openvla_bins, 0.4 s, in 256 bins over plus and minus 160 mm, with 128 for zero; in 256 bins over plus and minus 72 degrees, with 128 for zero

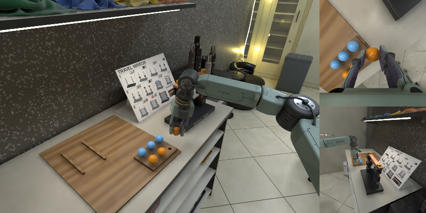R 73 102 885, -13 81 58, 98 4 17, 35. Base. Camera 625, 1 -87 -50

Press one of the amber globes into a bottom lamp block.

145 114 145 155 117 128 54 128 128 128
